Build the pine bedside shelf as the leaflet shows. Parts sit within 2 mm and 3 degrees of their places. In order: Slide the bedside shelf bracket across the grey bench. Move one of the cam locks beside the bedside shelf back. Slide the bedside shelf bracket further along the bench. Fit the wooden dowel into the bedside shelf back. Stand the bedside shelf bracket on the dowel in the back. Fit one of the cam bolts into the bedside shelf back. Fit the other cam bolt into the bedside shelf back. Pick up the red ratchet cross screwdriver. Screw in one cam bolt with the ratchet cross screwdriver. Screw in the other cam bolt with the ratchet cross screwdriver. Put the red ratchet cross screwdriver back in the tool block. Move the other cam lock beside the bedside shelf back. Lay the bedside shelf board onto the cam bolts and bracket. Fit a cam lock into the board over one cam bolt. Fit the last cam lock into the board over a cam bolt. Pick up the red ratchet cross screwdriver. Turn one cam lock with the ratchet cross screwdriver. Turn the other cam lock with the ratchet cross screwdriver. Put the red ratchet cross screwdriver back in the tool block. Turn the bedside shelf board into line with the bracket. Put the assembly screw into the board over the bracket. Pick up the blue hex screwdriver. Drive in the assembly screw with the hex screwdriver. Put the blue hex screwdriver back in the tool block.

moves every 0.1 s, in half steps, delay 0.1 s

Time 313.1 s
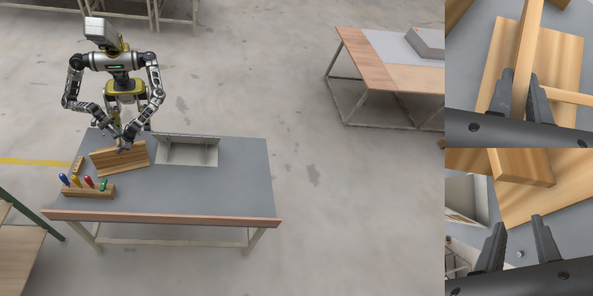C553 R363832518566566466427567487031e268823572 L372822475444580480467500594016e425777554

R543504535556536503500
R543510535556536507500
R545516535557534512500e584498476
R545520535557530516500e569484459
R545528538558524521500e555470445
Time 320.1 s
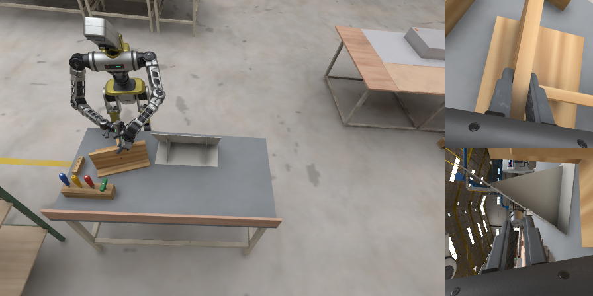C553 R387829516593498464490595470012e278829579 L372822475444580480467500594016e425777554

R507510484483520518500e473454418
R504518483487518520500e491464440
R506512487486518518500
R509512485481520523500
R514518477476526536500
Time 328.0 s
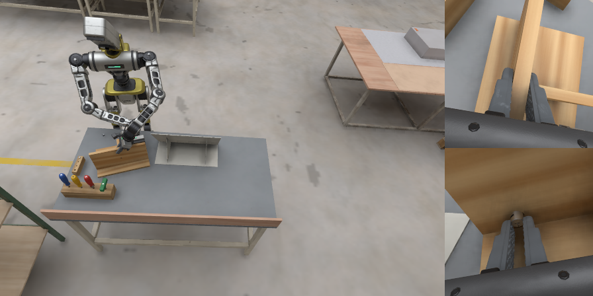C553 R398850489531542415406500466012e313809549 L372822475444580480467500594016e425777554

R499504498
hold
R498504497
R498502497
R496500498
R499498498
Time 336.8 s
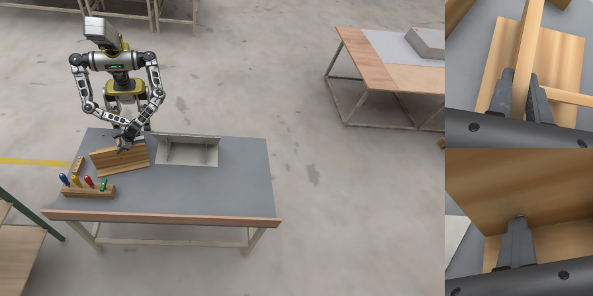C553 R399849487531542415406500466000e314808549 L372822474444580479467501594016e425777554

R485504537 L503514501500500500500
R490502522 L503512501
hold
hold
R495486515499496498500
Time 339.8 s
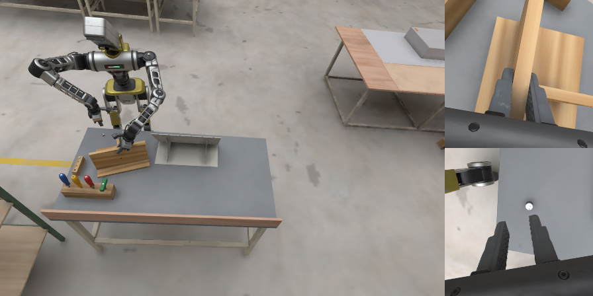C553 R329831535492599511534513407026e280728536 L372822474443580480467501595016e425777554

R490562492473514540500e585562473
R496548493479512530500e561560481
R497532495484508519500e535548488
R499516498
R500506500
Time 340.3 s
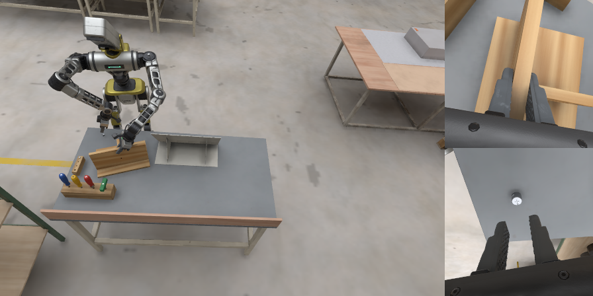C553 R327845533460591492521501402026e300742530 L372822474443580480467501595016e426778554

R500500500500500500500
R500500500
R499506498
R497522499500502500500e491528494
R496536500e482548490
R494538499500502500500e480554491
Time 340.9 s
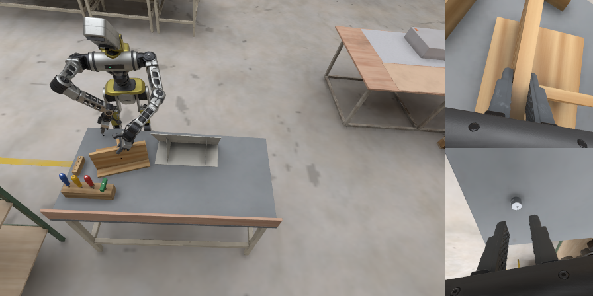C553 R326849533459591491520500402026e300746529 L372822474443580480467501595016e425778554

R495532496500502500500e480546494
R493526497e486536497
R493520500e487526498
R496510500
hold
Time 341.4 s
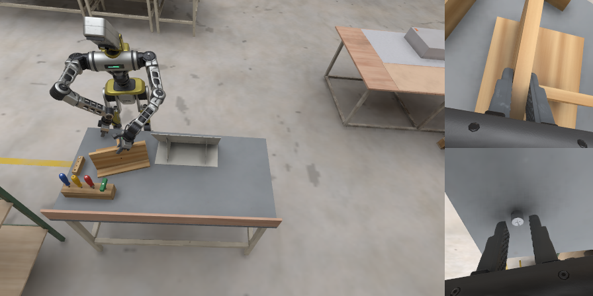C553 R325856533458591492519500402026e295757527 L372822474443580480467501595016e425777554

hold
R500500500500500500474
hold
hold
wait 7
R500478500e484498501
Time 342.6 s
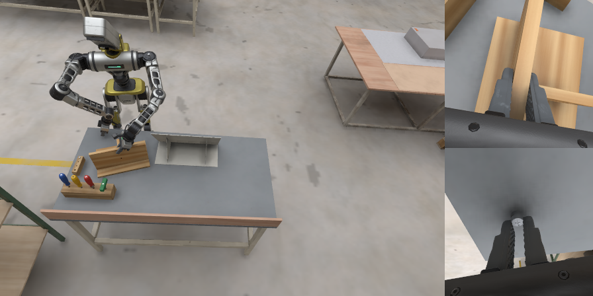C553 R324856533459591492519500402012e295757527 L372822474443580480467501595016e425777554

R502454499e468492501
R501444494505498497500
R502444492511496491500
R505454485516494481500
R506466480521494470500
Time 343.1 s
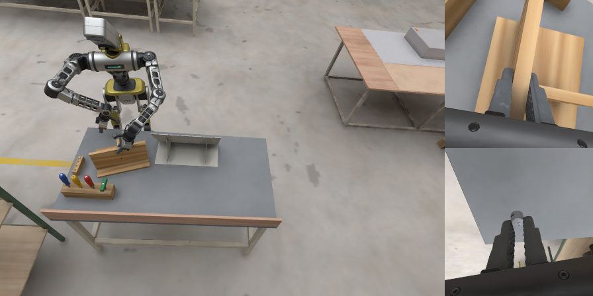C553 R325845532462592494521503402012e287753528 L372822474443580480467501595016e425778554

R504478472522498456500
R504484465519506443500
R502492461513518438500
R504498460510526437500
R508502460508532441500
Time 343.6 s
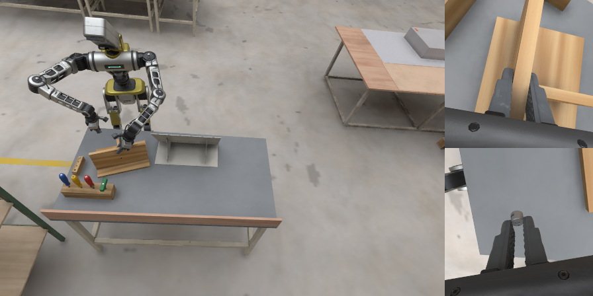C553 R326839524504599511521510403012e260754536 L372822474443580480467501595016e426778554

R513506457506536442500
R516508454503540444500
R520508452500544446500
R522510449497546450500
R523512446495550454500
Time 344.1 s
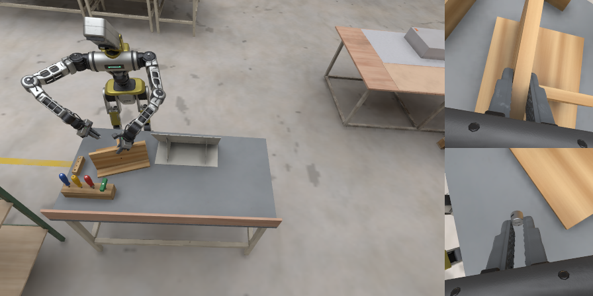C553 R330840513558581505492511401012e243766548 L372822474443580480467501595016e426778554

R525512442491554459500e493538516
R528514438488556462500e507530500
R534516437485558469500e531510471
R537520435484562477500e560494444
R537518430483564487500e588486426
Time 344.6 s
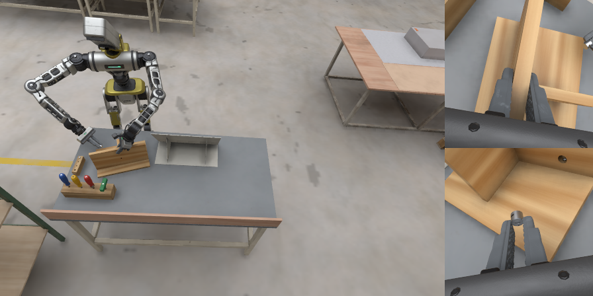C553 R337844497576554463449514415012e244775549 L372822474443580480467501595016e425778554

R532524426483566499500e600502431
R529524433485562509500e599524448
R528524447489554512500
R525518461492542510500
R521512473494528506500
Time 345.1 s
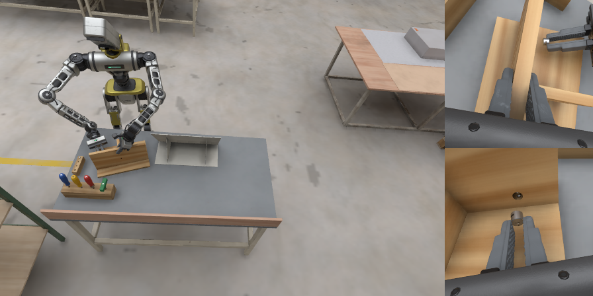C553 R344849479543544421411504454012e268778535 L372822474443580480467501595016e426778554

R512504485497514502500
hold
R503500501
hold
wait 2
R504498488
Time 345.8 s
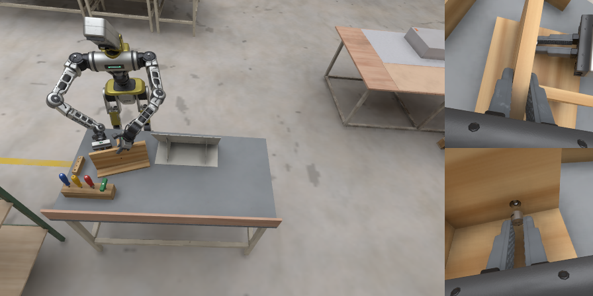C553 R347851475530542415406500467012e276782533 L372822474443580480467501595016e425778554

R508496479
R509498480
R506500487
R504500491
R504500491
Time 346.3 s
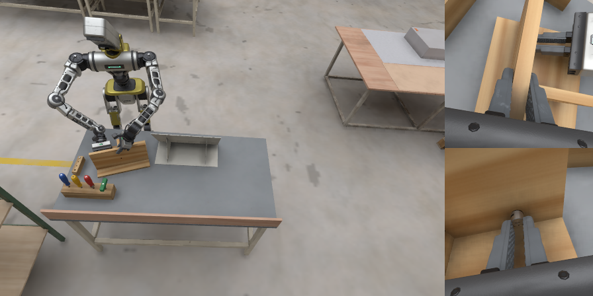C553 R349850471531542415406500466012e278781532 L372822474443580480467501595016e425778554

hold
hold
hold
R503500493
R504500491
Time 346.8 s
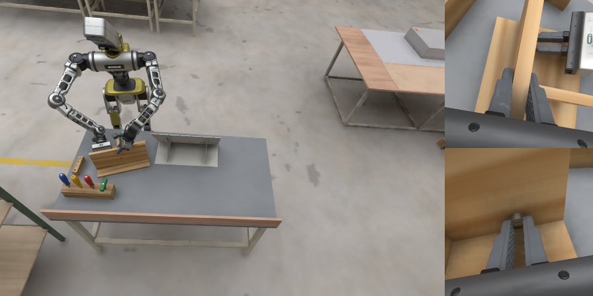C553 R349850470530542415406500467012e278781532 L372822474443580480467501595016e426778554

hold
L501512502
hold
hold
R500500500500500500500
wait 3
R502500499500500500510
hold
hold
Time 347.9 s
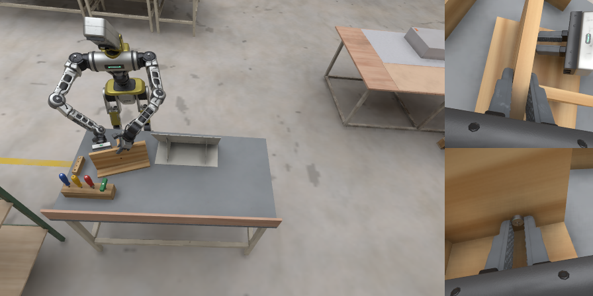C553 R349850470530542415406500467022e279782532 L372822474443580480467501594016e426778554

R499502498
R498502501
R498500504
R497498507
R496498509
R496498509
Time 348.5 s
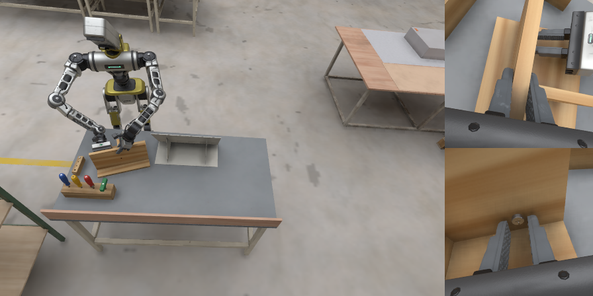C553 R349850470530542415406500467022e278781532 L372822474443580480467501594016e426778554

R499500506
hold
R503502501500500500478
hold
R500500500
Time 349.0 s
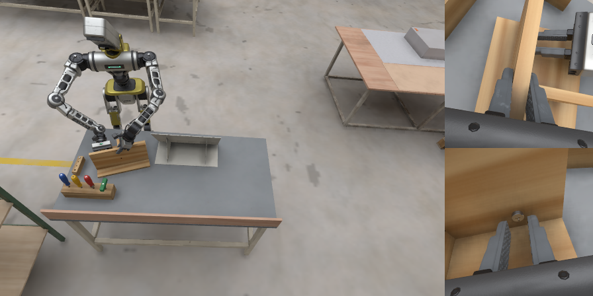C553 R349850472530542415406500467022e277781532 L372822474443580480467501594016e426778554

hold
R499500498
hold
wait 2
R503500493 L501518502500502500500
R505500485 L500524504
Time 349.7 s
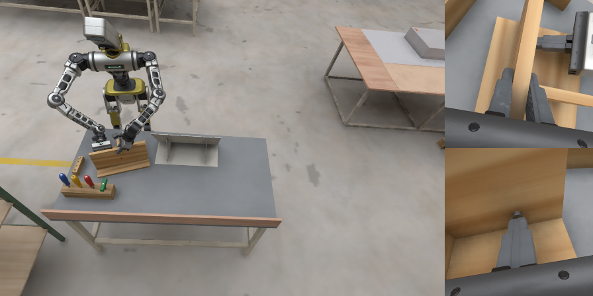C553 R349850472530542415406500467000e277781532 L372822474443580480467501594016e426778554

R507502481 L500528507500504500500
R506502482 L500534507500506500500
R506500480
R506498475
R505496474
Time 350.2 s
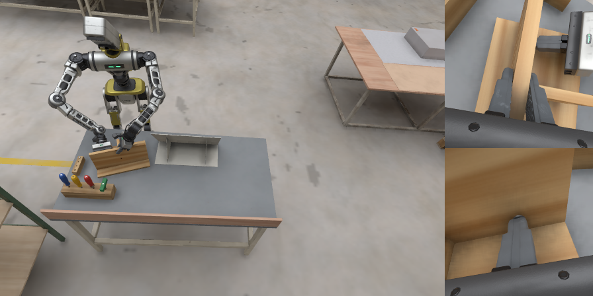C553 R350850470530543415406500467000e279782532 L372822474442579479468501595016e425778554

hold
hold
hold
R497496499 L499530510
R492496517 L500524507502504499500
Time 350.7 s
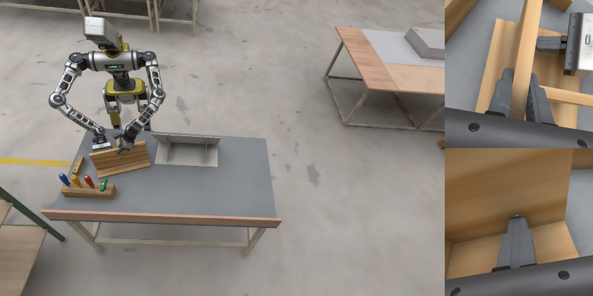C553 R350850469530543415406500467000e280782532 L373822474442579479467501594016e425778554

R488504533 L500518504500502500500
R485502537 L503514501
R493502523 L503512501500500500500
hold
R500500500
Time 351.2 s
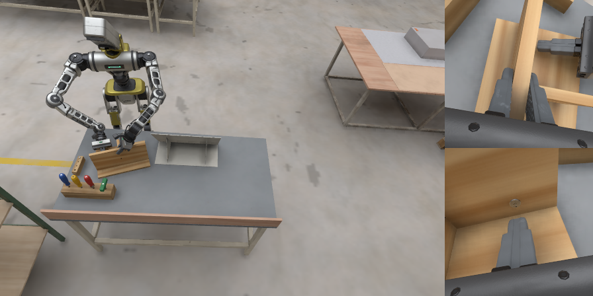C553 R347850475530542415406500467000e275782533 L373822474442579479466501594016e426778554

R500500500
R498498501
R496486509 L501506502
R492472517503500501500 L501502502500500500526
R486456516507502503500e476456496 L501500502
R483446506509504504500e478446495 L503496501
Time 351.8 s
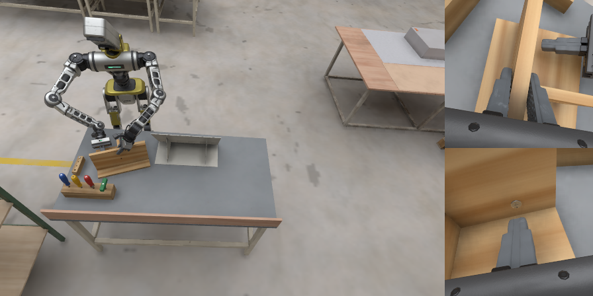C553 R346847477530543415406500467000e273780533 L373822474442579479466500594034e426778554

R484452501511504503500 L515482505
R487462501510504501500 L527464509
R488462500508504502500 L539450518500494500500
R488460500508504502500 L545444526500486500500
R488460500508504502500 L544452534502476499500
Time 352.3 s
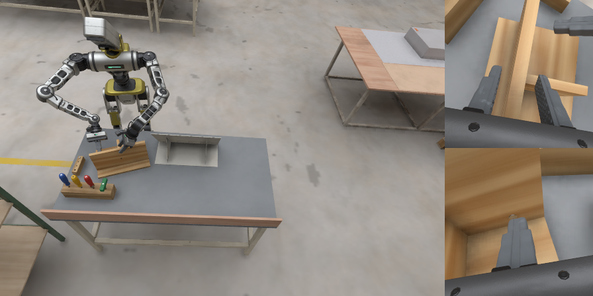C553 R342834478526551418405501470000e267768533 L378815476442579478465501593042e433776556

R488464500508504502500 L538462538502468499500
R488464500507504503500 L530472533502470499500
R487464501507504503500 L524478527503474501500
R487462501508504502500 L521478527503476501500
R488460500510504501500 L524478527502476499500
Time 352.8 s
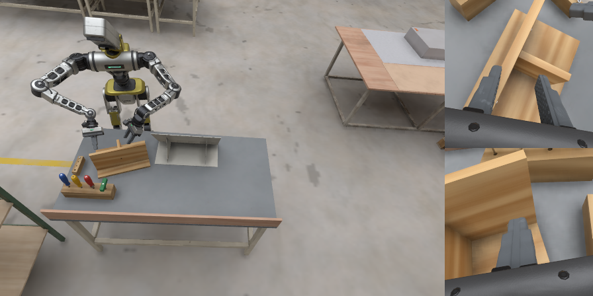C553 R339824479522557421404500474000e264759534 L388805485450579465442500582042e450772566

R489460502508504502500 L525478529502474499500
R488464500508504502500 L525478529502474499500
R488466500508502502500e495464508 L524478527502476499500
R487462501509502504500 L523480526502478499500
R487458501509504504500 L524480527502476499500
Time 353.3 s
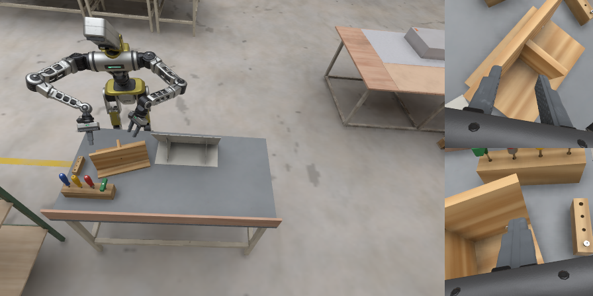C553 R335814479518564425403501477000e261750536 L394799492460580455425500566042e458769574

R487456501508506502500 L527476528500474500500
R487456501508504502500 L527476528502474499500
R487462501508504502500 L524478527503476501500
R490478499506502501500 L523480526502476499500
R497492499 L524478527502476499500
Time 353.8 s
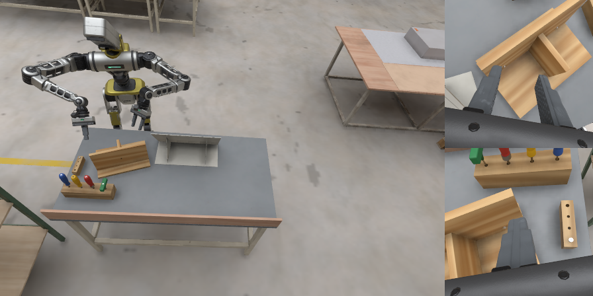C553 R332802479514570430402500481000e259741539 L401793500472581448412499547042e464765580

L529476531502472499500
L531474535502470499500
L530474533502472499500
L525478529502474499500
L515486517
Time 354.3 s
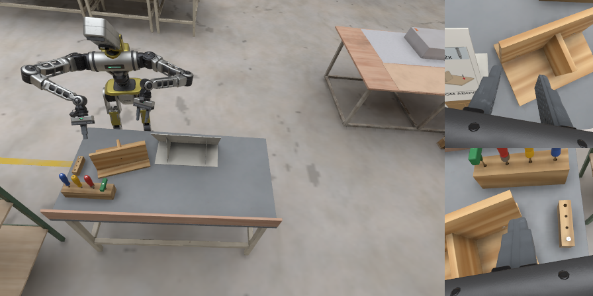C553 R332801479514571431402500481000e259741539 L408786509487582444403500523042e468761586

L506496506
L501500502500500500500
L500502500
hold
hold
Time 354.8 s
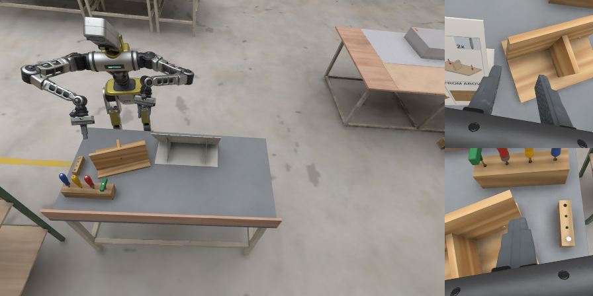C553 R332801479514571431402500481000e259741539 L410784511491582443401500516042e468760587

hold
B501500504
B502500516
B504500532
R504500500 L503500501 B506500548
B508501560
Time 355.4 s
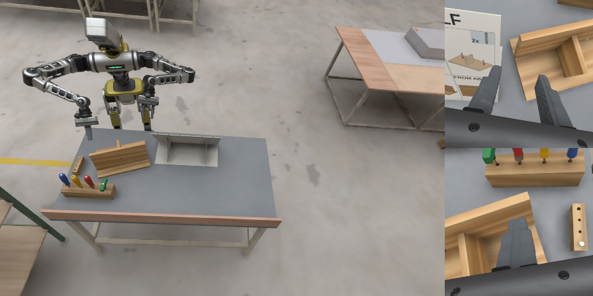C553 R341801477518571432403500474000e263741534 L418784514495582442400500510042e470760592

L503500501500498500500 B509501567
B510500568
R500500500 B509500564
B508500556
B506501544
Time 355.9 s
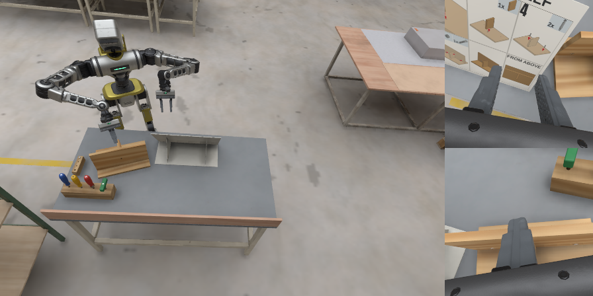C553 R379802476534571438412500452000e289741512 L444784530509582443401500484042e476760618

B504500529
R497500499 L497500499 B501500512
R494500499500500500500 L496500498
hold
hold
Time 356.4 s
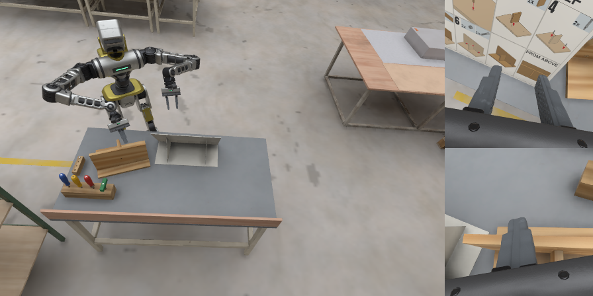C553 R389802477538571441416500446000e300741506 L451784536513582444403500477042e476760628

hold
hold
L500500500500502500500
hold
hold
hold
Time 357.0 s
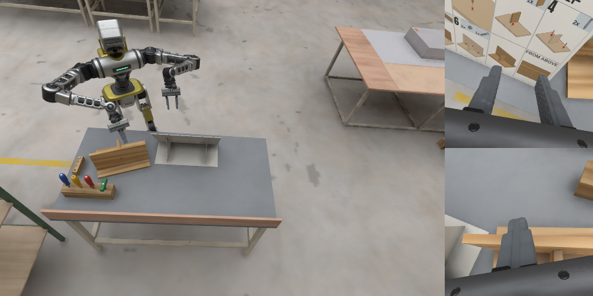C553 R389802477538571441416500446000e299741506 L451785536513582444402500478042e476760628

R488504484497510499510
R476508465493522500516
R468512456491528501500
R467512455491530501506
R470510460493526500500
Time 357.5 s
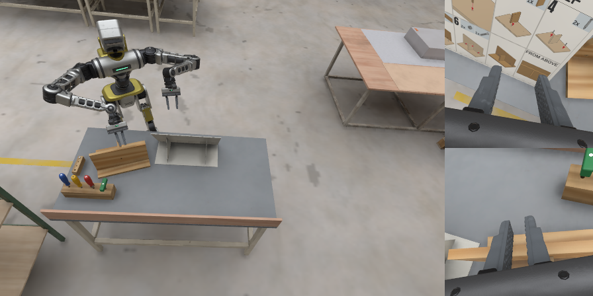C553 R385803471530568433410498457016e300742505 L451785536513582444402500478042e476761628

R474508466494522499507
R474508466493522500500
R472508463493524500506
R473508465493524500500
R474508466494522501507
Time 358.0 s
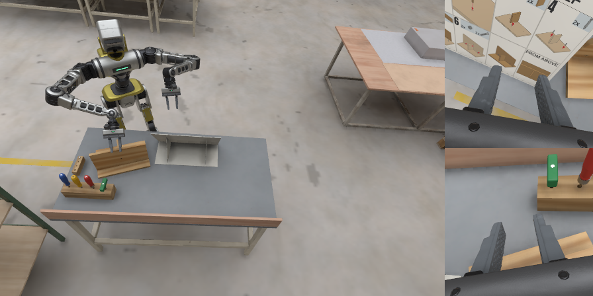C553 R378806461514564424402497479035e302745505 L451785536513582444402500478042e476761628

R473510467494522501500
R473508467493522500505e515506498
R472508466493524500500e518504498
R472508466493524500503
R475510468494522499500
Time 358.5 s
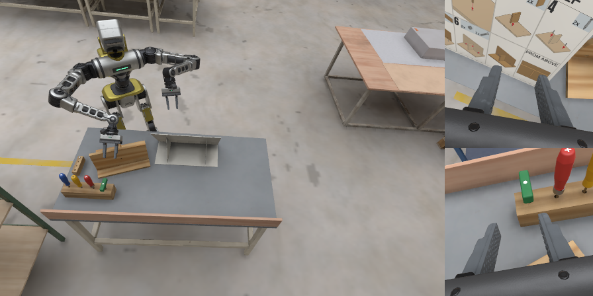C553 R370808451497559419400496501047e306747504 L451785536513582444402500478042e476761628

R475508468494522499500
R473508467493522500500
R472510466494524501500
R473508467494522501500
R475508471493522500503
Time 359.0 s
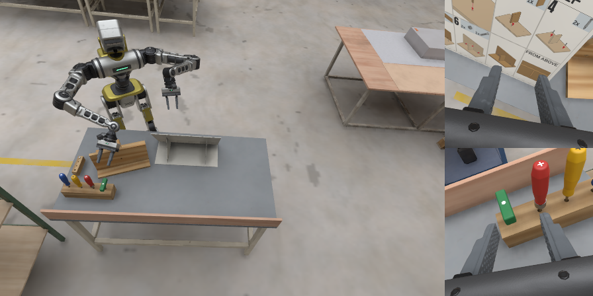C553 R363810442479554418403497523050e311751503 L451785536513582444402500478042e476761628

R472508466493524500500
R467510462493528500500
R468510463491528501500
R474510469493524500500
R484506482496514500500
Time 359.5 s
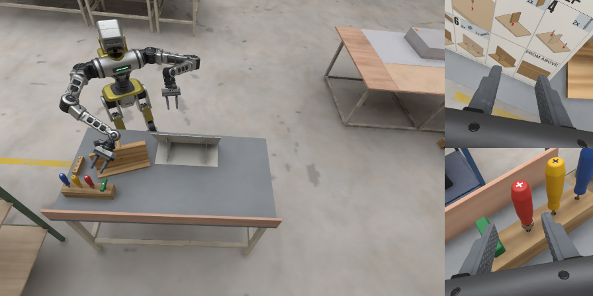C553 R355813433460548422411499545053e317757503 L451785536513582444402500478042e476761628

hold
hold
hold
hold
R491508485501498497500
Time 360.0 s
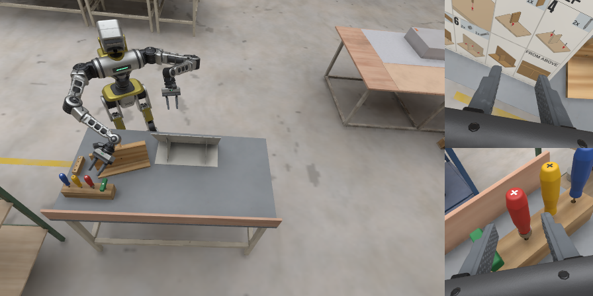C553 R353814430455547424414500551053e320759504 L451785536513582444402500478042e476761628

R479516470500498496500
R474524462
R477526460
R480524463
R481518469
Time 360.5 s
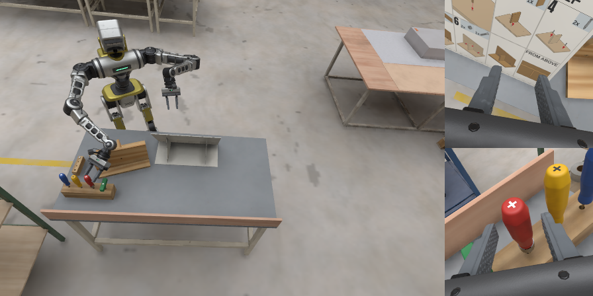C553 R348819422456547424414502550053e319762504 L451785536513582444402500478042e476761628

R488510481
R496504493
hold
hold
R500500500500500500460
R500500500500500500460
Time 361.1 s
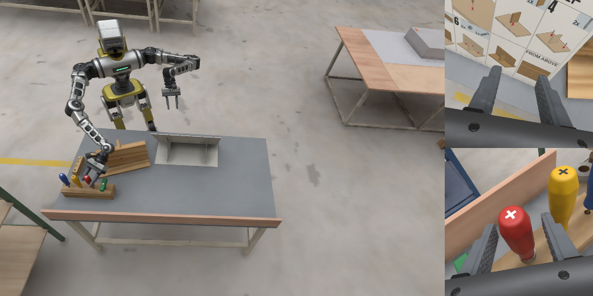C553 R346821418457547423413502550053e320765504 L451785536513582444402500478042e476761628

R500500500500500500465
hold
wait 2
R500480500e497480499
R500458500
R500440500
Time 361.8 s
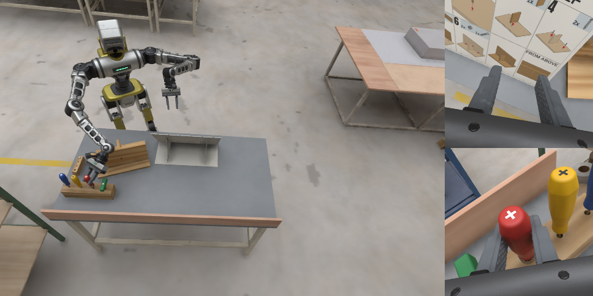C553 R346820418457547423413502550027e320764504 L451785536513582444402500478042e476761628

R501436502
R500440500
R500450500
R499454503500498500500
R500452507500494500500
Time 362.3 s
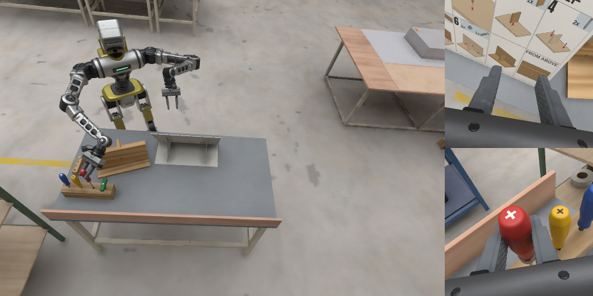C553 R346804418457548423413502550027e316755503 L451785536513582444402500478042e476761628

R499444517500486500500
R498440527500478500500e436452507
R496448528500480500500e443456510
R497460521500484500500
R498462520500484500500
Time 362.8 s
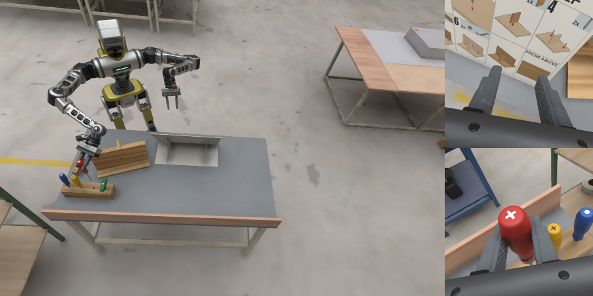C553 R345790423467547418407502538027e304745505 L451784536513582444402500478042e476760628

R499458522500482500500
R498460520498484501500
R497464518498486501500
R498464520500484500500
R499460522500482500500
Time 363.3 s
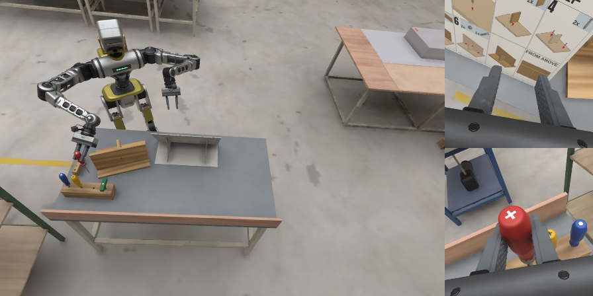C553 R345780429480547414403501523027e292740507 L451785536513582444402500478042e476760628

R499460522500484500500
R498462520500486500500
R498464520500484500500
R498462520500484500500
R499460522500484500500
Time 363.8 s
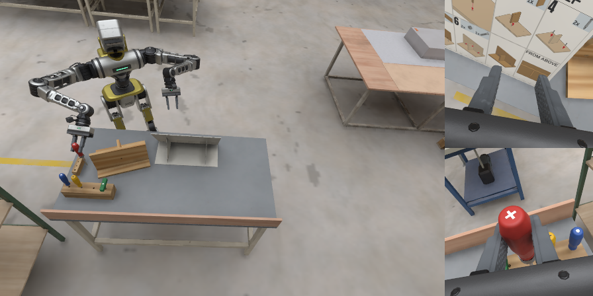C553 R344769435493547412400501508027e282738511 L451785536513582444402500478042e476760628

R500460523500482500500
R499462522500484500500
R498464520500486500500
R498458523499482503500e472494520
R498452527498480501500e469496522
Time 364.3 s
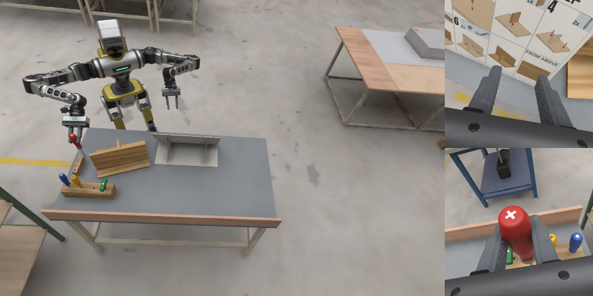C553 R344759440507547412400501493027e273738516 L451785536513582444402500478042e476760628

R498454527500480500500e472500520
R498462523500484500500
R498476513500490500500
hold
hold
